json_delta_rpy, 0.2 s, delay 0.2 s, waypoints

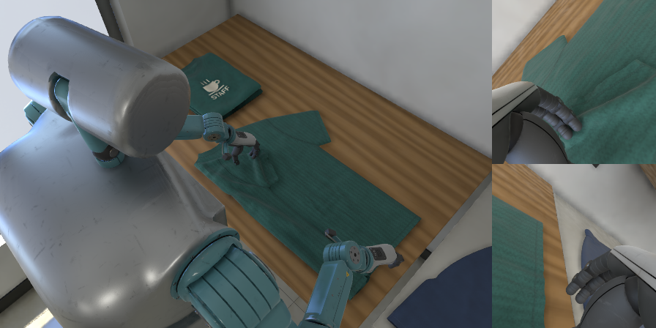R 451 -308 853, 15 -9 -98, 85 -50 17, 45, tips 15 17 125, 21 77 125, 4 77 126. L 460 233 833, -7 1 -100, -97 22 7, 45, tips 15 -17 125, 21 -77 126, 4 -77 125. Base. Camera -51 -389 1888, 38 46 -80, 72 -69 -6

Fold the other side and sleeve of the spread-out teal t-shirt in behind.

{"right": {"grip": 0.48, "thumb": {"thumb_x": -0.2, "thumb_y": -0.3, "thumb_z": 0.1}, "index": {"index_x": 0.0, "index_y": 0.4, "index_z": -0.2}, "middle": {"middle_x": 0.0, "middle_y": -0.1, "middle_z": 0.0}}, "left": {"position": {"x": 1.8, "y": 0.3, "z": -5.4}, "rotation": {"roll": 0.0, "pitch": 0.0, "yaw": 0.1}, "thumb": {"thumb_x": 0.1, "thumb_y": 0.3, "thumb_z": 0.0}, "index": {"index_x": -0.2, "index_y": -0.3, "index_z": 0.0}, "middle": {"middle_x": 0.0, "middle_y": -0.5, "middle_z": 0.1}}, "base": {"forward": -0.7, "left": 0.0, "turn_left": 0.0}}
